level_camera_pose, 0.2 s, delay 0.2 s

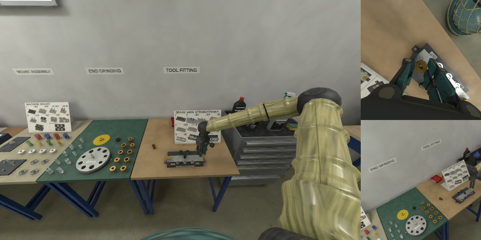R 153 709 583, 1 100 0, -85 1 -53, 27. Base. Head -17 36. Camera 1697, 0 58 81, 100 0 0
R538677396501600500415501447027 B500500500 E500500

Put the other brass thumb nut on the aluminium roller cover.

R539680396501600500416501446017 E501500
